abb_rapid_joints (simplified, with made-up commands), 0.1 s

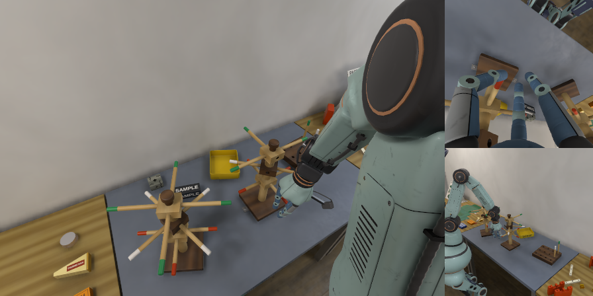R joints 38 8 135 -151 -33 30, 271 -169 145, 12 13 -98, 3 99 14, 29, tips 0 -30 145, 14 13 156, -15 8 156. Torso joints 273. Base. Head -29 42. Camera 42 170 730, 65 -35 -67, -48 -88 0
MoveAbsJ [38.2,8.1,135.3,-151.2,-32.7,29.8], v10, fine, tool0;
g_MoveTo 28.5;
Set_thumb [0.0,-30.4,145.1];
Set_index [14.3,13.2,155.8];
Set_middle [-14.6,8.4,155.9];
Set_torso [273.3];
Set_base [0.0,0.0,0.0];
Set_head [-28.6,42.3];

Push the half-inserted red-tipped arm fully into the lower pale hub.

MoveAbsJ [37.4,8.8,133.9,-151.0,-32.6,29.3], v60, fine, tool0;
g_MoveTo 27.9;
Set_thumb [0.0,-30.6,145.5];
Set_index [14.2,12.7,156.2];
Set_middle [-14.6,8.2,155.7];
Set_base [0.1,0.0,0.0];
Set_head [-28.4,42.3];
